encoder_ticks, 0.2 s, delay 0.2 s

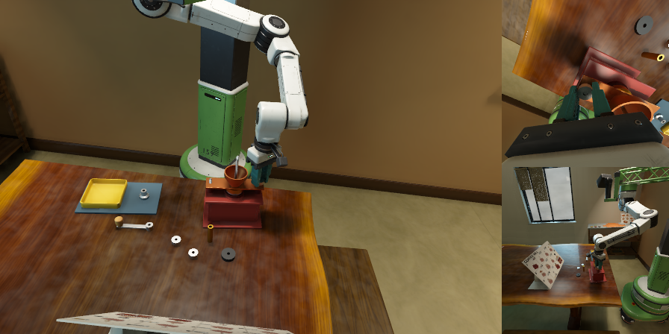R joints -127 79 111 89 -79 -69 146, 404 459 154, 0 0 -100, 93 -37 0, 27. Torso joints 545. Base. Camera 1128 752 800, -72 -33 -61, -49 87 11
599,2950,3315,3057,1149,1265,3710,27,545,0,0,2048

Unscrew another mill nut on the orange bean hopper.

594,2937,3301,3056,1162,1251,3452,22,545,0,0,2048
